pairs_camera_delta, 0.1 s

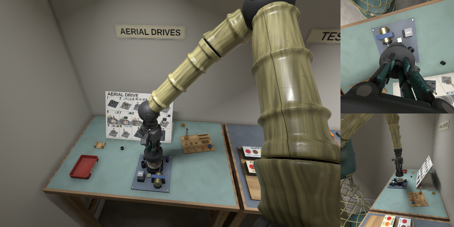R -83 170 808, 0 78 63, -82 -36 45, 20. Base. Head -28 39. Camera 1634, 0 -77 -64

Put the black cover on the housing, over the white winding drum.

position x=+0 y=+4 z=+4 rotation rx=+0.2 ry=-0.1 rz=+0.2 grip=-10 | base forward=+0 left=+0 turn_left=+0.0
